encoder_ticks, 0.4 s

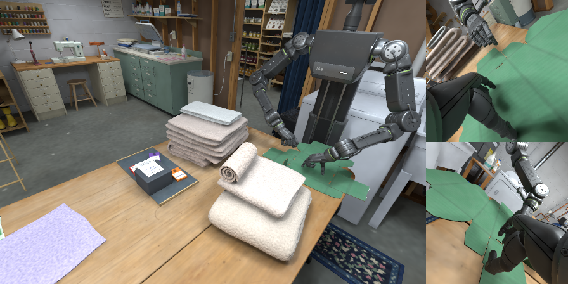R joints 23 42 -74 97 86 -31 -66, 307 -48 38, 0 22 -98, 0 98 22, 21, tips 13 16 91, 14 63 91, 5 37 62, -8 34 55, -18 33 50. L joints 9 31 -40 86 66 -55 -67, 371 117 11, 0 -2 -100, -12 99 -2, 61, tips 13 12 102, 13 -86 104, 5 -37 63, -8 -33 56, -18 -32 50. Torso joints 844. Base. Camera 1342 330 654, -63 -59 -51, -70 71 3
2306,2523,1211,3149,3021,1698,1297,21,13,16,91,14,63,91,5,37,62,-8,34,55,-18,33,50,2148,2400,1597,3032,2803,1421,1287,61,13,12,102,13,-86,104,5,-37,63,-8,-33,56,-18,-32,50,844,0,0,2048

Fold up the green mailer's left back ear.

2260,2486,1214,3066,3093,1707,1156,21,13,16,91,14,63,91,5,37,62,-8,34,56,-18,33,50,2151,2390,1591,3006,2801,1427,1270,46,7,1,104,15,-76,107,5,-36,63,-8,-33,56,-18,-32,51,843,0,0,2048
